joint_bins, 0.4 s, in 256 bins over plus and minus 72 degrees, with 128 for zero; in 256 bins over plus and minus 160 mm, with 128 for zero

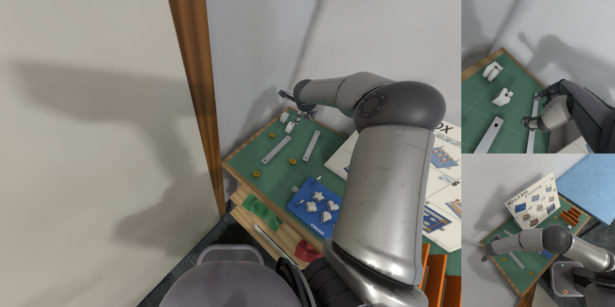R joints 127 18 10 71 -66 -48 87, 627 -310 891, -1 0 -100, 55 -84 -1, 26, tips 13 13 105, 13 66 106, 5 37 63, -8 34 55. Torso joints 686. Base. Head 0 54. Camera 124 -2 1349, 58 0 -81, 0 -100 0

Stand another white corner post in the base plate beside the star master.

114 129 135 114 128 136 111 82 128 128 128 128 128 128 128 128 128 128 128 128 128 128 128 128 128 128
